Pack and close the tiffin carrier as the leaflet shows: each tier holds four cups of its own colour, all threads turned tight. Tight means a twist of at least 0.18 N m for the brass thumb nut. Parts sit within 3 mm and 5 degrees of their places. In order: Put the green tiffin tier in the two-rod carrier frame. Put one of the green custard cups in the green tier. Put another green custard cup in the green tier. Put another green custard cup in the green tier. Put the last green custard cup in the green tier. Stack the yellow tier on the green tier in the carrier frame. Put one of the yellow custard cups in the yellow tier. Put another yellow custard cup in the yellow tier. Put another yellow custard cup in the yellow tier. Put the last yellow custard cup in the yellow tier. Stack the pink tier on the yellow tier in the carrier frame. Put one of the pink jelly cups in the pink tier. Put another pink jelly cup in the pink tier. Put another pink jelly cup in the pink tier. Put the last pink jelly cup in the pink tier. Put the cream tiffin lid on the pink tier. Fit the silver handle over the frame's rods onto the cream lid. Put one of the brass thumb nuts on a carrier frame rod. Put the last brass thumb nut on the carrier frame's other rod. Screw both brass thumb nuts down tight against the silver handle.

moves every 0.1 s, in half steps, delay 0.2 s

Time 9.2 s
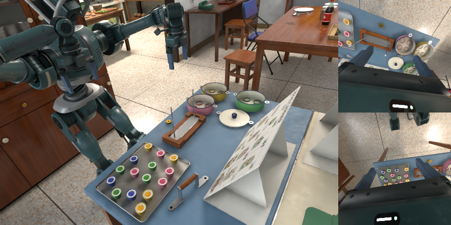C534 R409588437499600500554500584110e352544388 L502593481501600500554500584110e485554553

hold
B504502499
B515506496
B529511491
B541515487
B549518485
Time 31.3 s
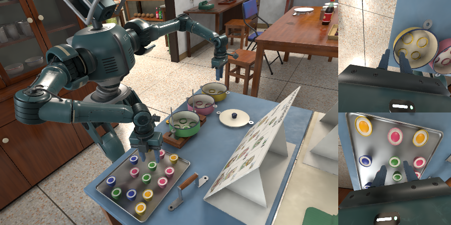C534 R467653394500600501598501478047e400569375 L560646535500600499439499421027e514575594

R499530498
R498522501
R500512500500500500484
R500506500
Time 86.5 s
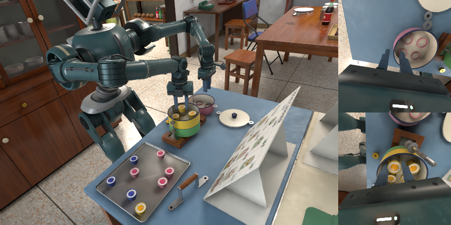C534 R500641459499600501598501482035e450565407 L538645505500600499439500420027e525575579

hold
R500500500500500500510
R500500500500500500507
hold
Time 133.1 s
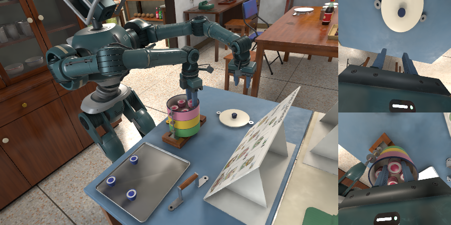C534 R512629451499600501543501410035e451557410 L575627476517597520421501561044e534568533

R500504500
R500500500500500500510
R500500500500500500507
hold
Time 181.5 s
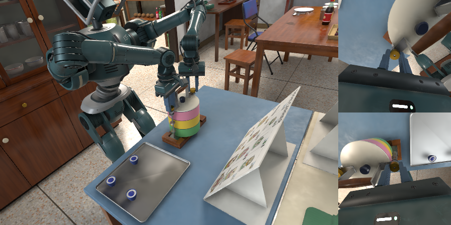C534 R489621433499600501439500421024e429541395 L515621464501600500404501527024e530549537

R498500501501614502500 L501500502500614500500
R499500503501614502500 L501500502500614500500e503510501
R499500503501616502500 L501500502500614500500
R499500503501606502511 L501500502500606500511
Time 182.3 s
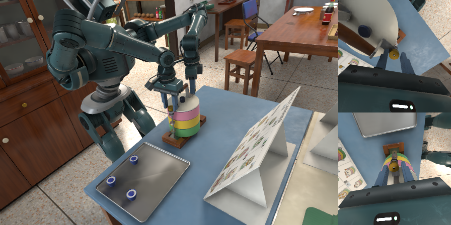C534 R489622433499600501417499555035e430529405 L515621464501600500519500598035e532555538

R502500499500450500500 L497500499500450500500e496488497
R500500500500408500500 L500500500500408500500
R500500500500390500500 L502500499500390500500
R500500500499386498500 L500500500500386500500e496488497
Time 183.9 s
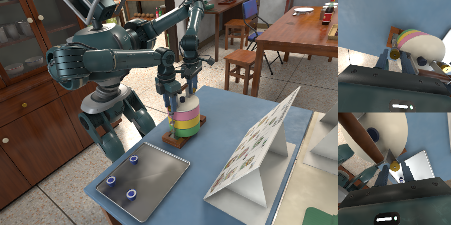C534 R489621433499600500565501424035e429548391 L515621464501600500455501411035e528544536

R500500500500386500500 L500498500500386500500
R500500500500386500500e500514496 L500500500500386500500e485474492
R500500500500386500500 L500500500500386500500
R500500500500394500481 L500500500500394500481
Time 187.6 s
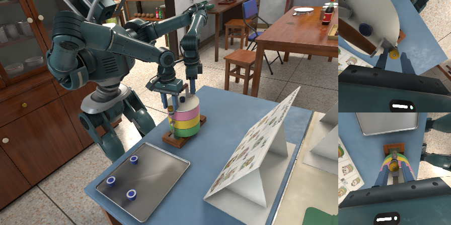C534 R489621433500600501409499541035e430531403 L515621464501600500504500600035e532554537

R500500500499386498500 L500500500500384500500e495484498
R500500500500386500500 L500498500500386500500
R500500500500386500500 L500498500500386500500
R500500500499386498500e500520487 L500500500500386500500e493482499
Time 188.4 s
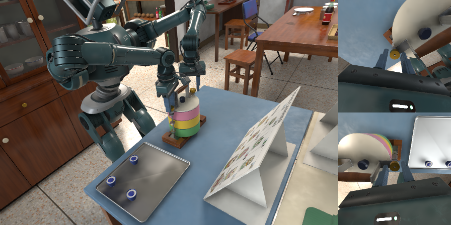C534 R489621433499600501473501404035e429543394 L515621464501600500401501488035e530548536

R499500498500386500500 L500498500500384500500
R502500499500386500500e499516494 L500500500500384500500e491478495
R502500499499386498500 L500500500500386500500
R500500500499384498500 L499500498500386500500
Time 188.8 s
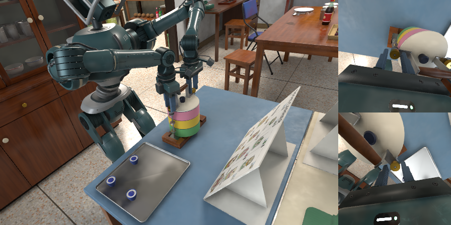C534 R489621433499600501556501417035e429549391 L515621464501600500445501416035e528544536

R498502501500384500500 L499500498500386500500
R500502500500386500500e500514496 L500500500500386500500e485472492
R500500500500386500500 L501500502500386500500
R500498500500394500481 L500498500500394500481
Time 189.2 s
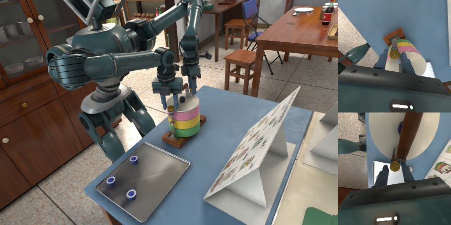C534 R489621433500600500600500491035e429553389 L515621464501600500529500404035e526539534

R500500500500434500500 L500500500500434500500
L500500500500476500500
hold
hold
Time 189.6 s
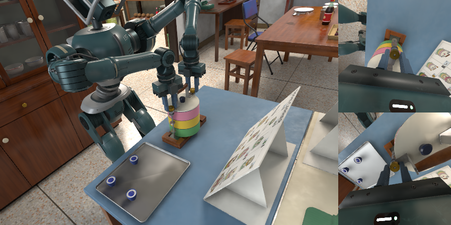C534 R489621433500600501581500558026e429556389 L515621464501600500585499447026e523534533

hold
R498500501500548500500 L500500500500550500500
R498500501500596500500e501482506 L500500500500598500500
R498500501501614502500 L500500500500614500500
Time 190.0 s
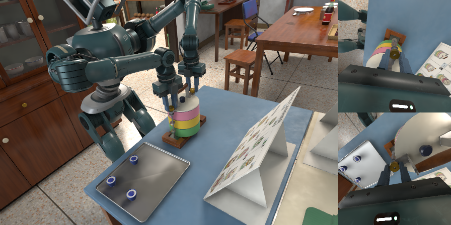C534 R489621433500600501583500555026e429556388 L515621464501600500583499444025e523534533

R498500501501616502500 L500500500500614500500
R497500499501616502500e502480508 L500500500500614500500e510520506
R497500499501616502500 L500500500500614500500
R498500501501616502500 L500500500500614500500
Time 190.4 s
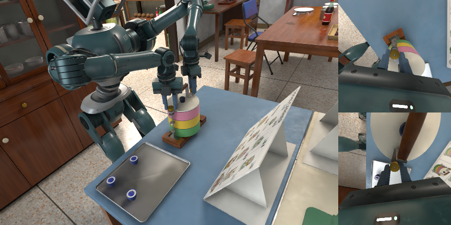C534 R490621433500600501597500474026e429552390 L515621464501600500512500401025e526540535

R498500501499616503500 L500502500500614500500
R498500501501616502500e502476513 L500500500500616500500e507516505
R498500501501616502500 L500500500500616500500
R498500501501616502500 L500500500500614500500
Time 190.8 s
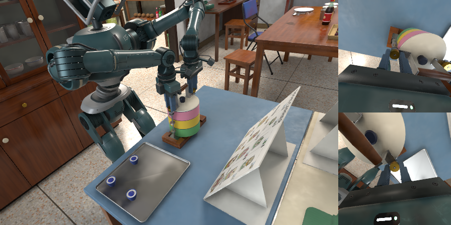C534 R490621433499600500542501409026e429548391 L515621464501600500432501427025e528545536

R498500501501616502500 L501502502500614500500e506516504
R498500501500614500500 L501502502500614500500
R498500501500614500500e501470517 L501502502500614500500
R498500501501616502500 L501502502500614500500
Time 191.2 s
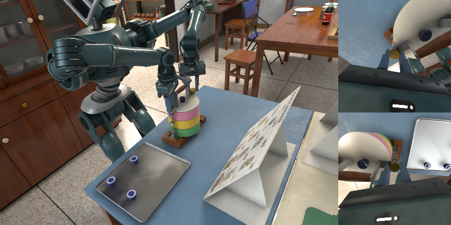C534 R490621433499600501457500410026e429543394 L515621464501600500400501505025e530548537

R498500501501616502500 L501502502500616500500
R499500503501616502500 L501502502500616500500e503512501
R499500503501614502500 L501502502500614500500
R499500503500614500500e503466530 L501502502502614499500
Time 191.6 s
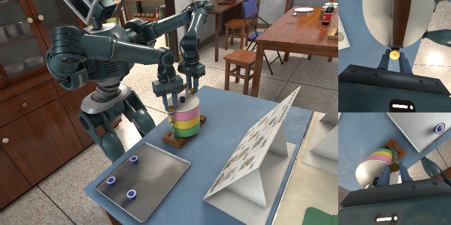C534 R489621433500600501403500475026e429537397 L515621464501600500440501580025e531552537

R499500503501606502510 L501502502502606499510
R499500503501566502509 L501502502500566500500
R501500502500524500500 L500500500500524500500
hold
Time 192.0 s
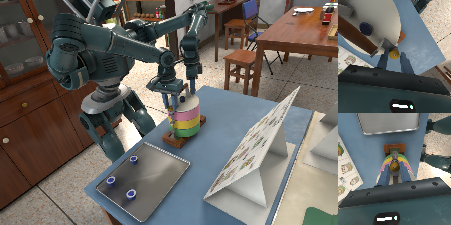C534 R489622433500600501414499552031e429531403 L515621464501600500515500599035e532555537

R499500498500492500500 L499500498500492500500
R500500500500450500500 L500500500500450500500
R500500500500408500500 L500500500500408500500e496482500
R499500498500390500500 L499500498500388500500
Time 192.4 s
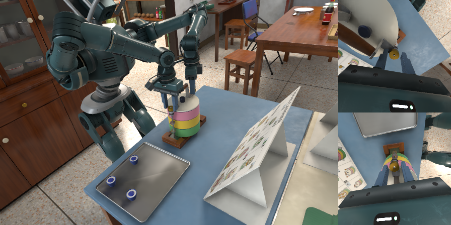C534 R489622433500600501413499549035e430530404 L515621464501600500512500599035e532555537

R500500500500386500500 L499498498500386500500
R500500500499386498500 L500498500500386500500
R500500500499386498500 L500498500500386500500e496484500
R499500498500386500500 L500500500500386500500
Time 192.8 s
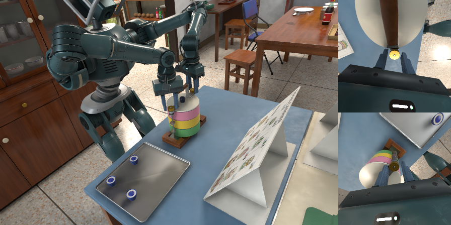C534 R489621433499600501405500469035e429537398 L515621464501600500435500576035e531552537

R500500500500386500500e501520488 L500500500499386498500
R500500500500386500500 L500500500499384498500
R500500500499384498500 L498500501500386500500e492480497
R500500500499384498500 L500500500500386500500
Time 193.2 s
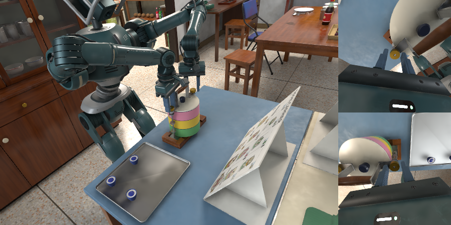C534 R489621433499600501463500407035e429542394 L515621464501600500400501499035e530549537

R500500500500386500500 L501500497500384500500
R500500500500386500500 L500500500500386500500e491480495
R500500500500386500500e498516492 L500500500500386500500
R500500500500386500500 L498498501500386500500
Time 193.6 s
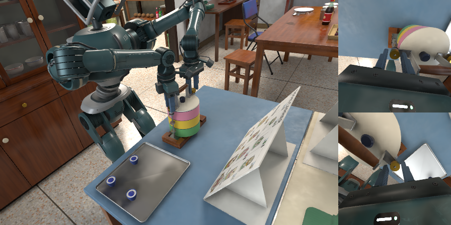C534 R489621433499600501547501412035e429548392 L515621464501600500437501422035e529545536

R500500500500386500500 L500500500500386500500
R500502500500386500500e499516494 L500500500500386500500
R500500500500386500500 L500500500500386500500
R500500500500386500500 L500500500500386500500e484472490
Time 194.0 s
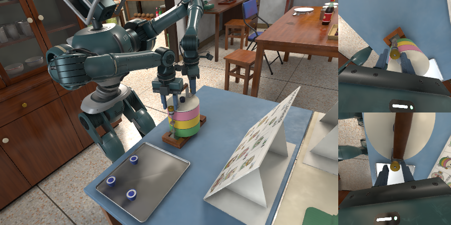C534 R489621433499600501598501480035e429552390 L515621464501600500518500402035e526541535

R500500500500394500481 L499500498500392500480
R499500498500434500500 L499498498500434500500
R500500500500476500500 L500500500500478500500
hold
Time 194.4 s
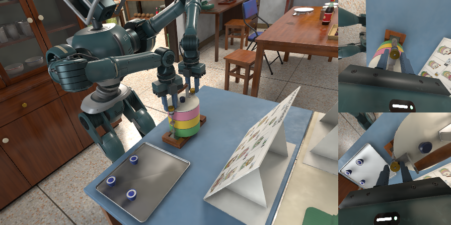C534 R489621433500600501583500556026e429555389 L515621464501600500584499445027e523535533

hold
hold
R500500500500550500500 L500500500500548500500
R500500500500598500500e501482506 L501500502500598500500
R500500500500614500500 L501500502500614500500
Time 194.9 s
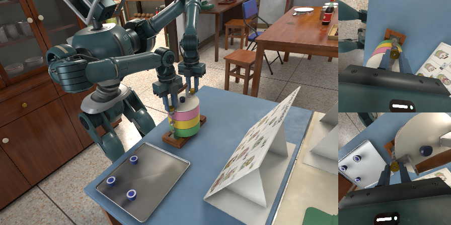C534 R489621433500600501580500560025e429556388 L515621464501600500586499448024e523534533

R497500499500610500500 L501500502500608500500
R497500499500584500500 L501500502500584500500
R500500500500458500500 L500500500500460500500
hold
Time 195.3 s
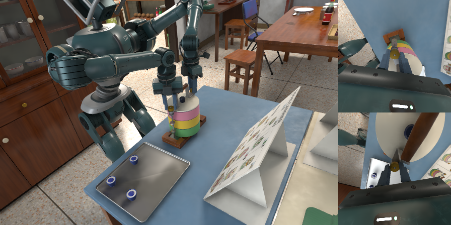C534 R489621433500600501599500486025e429553389 L515621464501600500526500403024e526540535

hold
hold
hold
R500500500500528500500 L500500500500528500500
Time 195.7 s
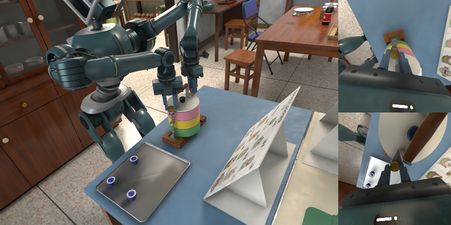C534 R489621433500600501600500504024e429554389 L515621464501600500542499409024e526539534

R500500500500554500500e501486506 L500500500500552500500e503504501
R500500500500540500500 L500500500500540500500
R500500500500516500500
hold
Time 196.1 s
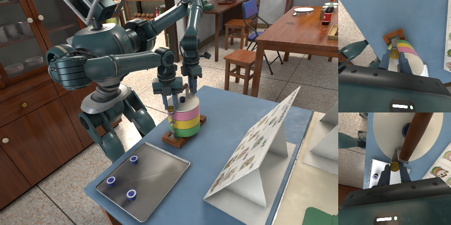C534 R489621433500600501599500485024e429553389 L515621464501600500524500403024e526540535

hold
L500500500500528500500
L500500500500548500500
L500500500500536500500
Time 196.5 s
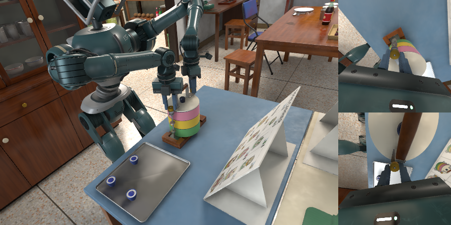C534 R490621433500600500598500479024e429552390 L515621464501600500518500402024e526540535

hold
hold
R500500500500500500514 L498500501500502500514
hold
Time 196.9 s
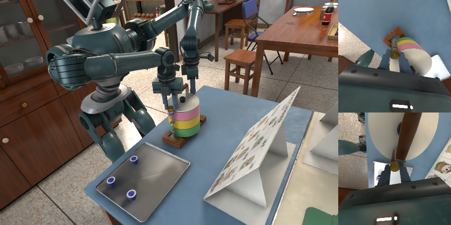C534 R490621433500600500598500479024e429552390 L515621464501600500496500400024e527542535

hold
hold
R500498500 L500498500
R500486500 L500492500
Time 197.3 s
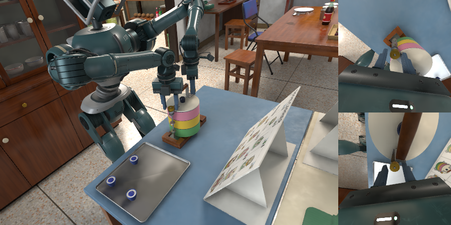C534 R489621433500600500598500479038e429552390 L515621464501600500495500400038e527542535

R498470501 L500482500
R491446495 L500464500
R482426486 L500446500
R462428472 L500432500
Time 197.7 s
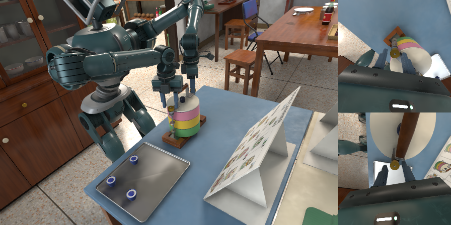C534 R489618433500600500598500479038e428551390 L515619464501600500495500400038e527541535

R443444459 L501428502
R431466449 L504438509
R429482445e416498469 L510452522
R439494456e429502476 L519472544
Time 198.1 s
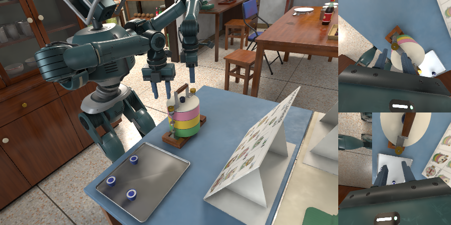C534 R482604427500600500598500479038e418545386 L515605464501600500495500400038e524536538

R456500468e448506485 L526488563
R475502481 L533498579
R487500491 L535506583e496520584
L529512570
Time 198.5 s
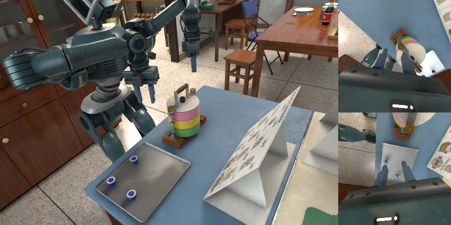C534 R469601417500600501598500479038e402546380 L519598473501600500495500400038e524536549

R499500498 L520514550
L512512530
L507506514
L503502505
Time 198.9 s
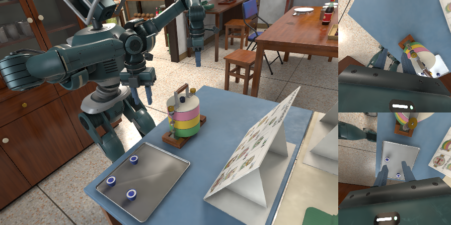C534 R467601415500600500598500479038e400546380 L525600489501600500495500400038e523541564

hold
hold
hold
hold
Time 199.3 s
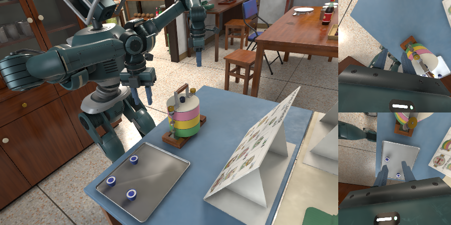C534 R467601415500600500598500479038e400546380 L526600491501600500495500400038e523542566

hold
hold
hold
hold
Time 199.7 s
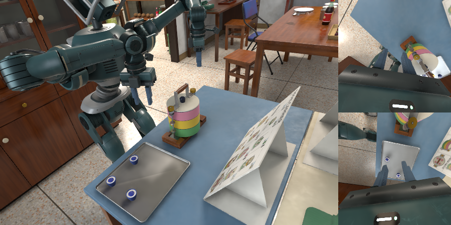C534 R467601415500600500598500479038e400546380 L526600491501600500495500400038e523542566

hold
hold
hold
hold
